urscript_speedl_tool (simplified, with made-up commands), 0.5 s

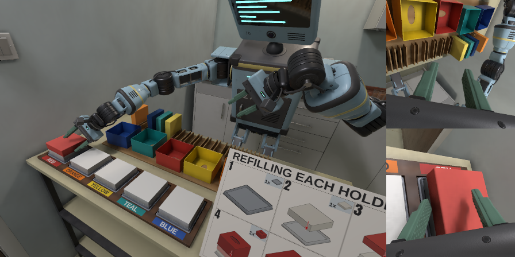R -494 463 656, -75 62 -22, -65 -68 34, 63. L 149 213 531, -52 68 52, -62 -72 32, 38. Base. Camera 1339, 3 49 87, 100 -5 0

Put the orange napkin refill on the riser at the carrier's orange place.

right: speedl(in_tool([0.047, 0.033, -0.077, 0.00, 0.00, 0.00]), a=5)
right: rq_move(109)
left: speedl(in_tool([0.000, 0.000, 0.000, 0.00, 0.00, 0.00]), a=5)
left: rq_move(167)
set_base([0.000, 0.000, 0.000])
